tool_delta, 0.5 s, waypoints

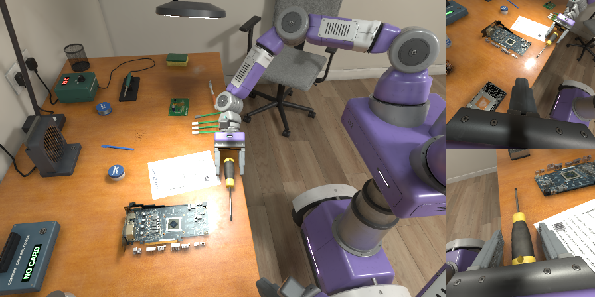R 23 700 559, 0 52 -86, -100 0 0, 64. L 74 519 158, -39 64 66, 86 0 51, 0. Camera 720, 0 73 68, 100 0 0

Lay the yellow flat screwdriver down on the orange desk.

R542488430501494500500 L500500500500500500501
